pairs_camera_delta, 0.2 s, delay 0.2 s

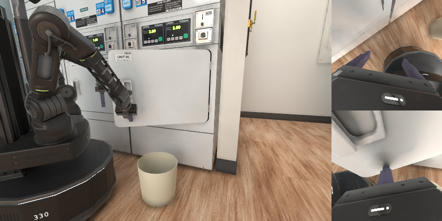R -215 54 939, -1 49 87, 100 -2 2, 0. L -480 -48 1172, 2 98 22, 38 19 -91, 110. Camera 685, -2 -98 -22

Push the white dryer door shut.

R: position x=+5 y=-24 z=+100 rotation rx=+0.9 ry=+7.6 rz=+1.4 grip=+1 | L: position x=+0 y=+0 z=+0
